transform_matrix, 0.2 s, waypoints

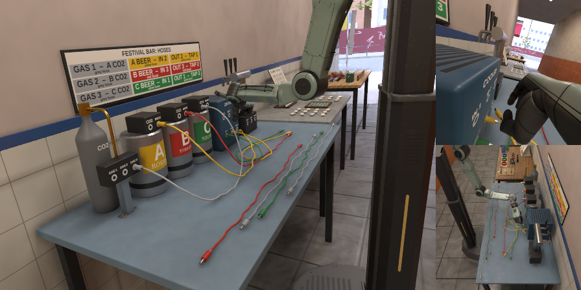R 523 -384 956, 32 -36 -87, -34 -91 25, 4, tips 22 40 129, 24 73 130, 8 52 89, -14 48 79. Base. Camera 130 1064 1309, 32 -90 -31, -95 -31 -9
matrix: 0.883 -0.340 0.322 0.523 -0.216 -0.906 -0.365 -0.384 0.416 0.253 -0.874 0.956; gripper: 0.004; thumb: 0.022 0.040 0.129; index: 0.024 0.073 0.130; middle: 0.008 0.052 0.089; ring: -0.014 0.048 0.079
base: 0.000 0.000 0.000

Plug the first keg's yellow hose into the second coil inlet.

matrix: 0.772 -0.545 0.326 0.476 -0.413 -0.821 -0.394 -0.336 0.482 0.170 -0.859 0.936; gripper: 0.008; thumb: 0.022 0.037 0.129; index: 0.023 0.076 0.130; middle: 0.007 0.053 0.089; ring: -0.014 0.049 0.079
base: 0.000 0.000 0.001
